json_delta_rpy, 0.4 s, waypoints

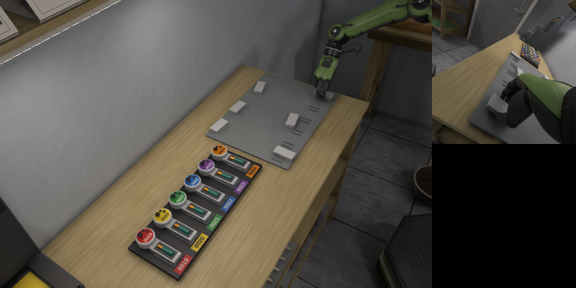R 479 -498 31, 1 0 -100, 63 78 1, 28, tips 16 28 124, 24 71 125, 7 70 125, -10 40 60. Base. Camera 948 657 918, -2 -72 -70, -100 7 -5

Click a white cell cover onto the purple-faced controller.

{"arm": {"position": {"x": 21.0, "y": -13.1, "z": 63.9}, "rotation": {"roll": 1.6, "pitch": 0.7, "yaw": -5.0}, "grip": 0.14, "thumb": {"thumb_x": 1.9, "thumb_y": 34.9, "thumb_z": -15.0}, "index": {"index_x": -2.9, "index_y": -17.1, "index_z": -5.0}, "middle": {"middle_x": -1.3, "middle_y": -20.5, "middle_z": -8.8}, "ring": {"ring_x": 0.0, "ring_y": 1.0, "ring_z": -3.9}}}
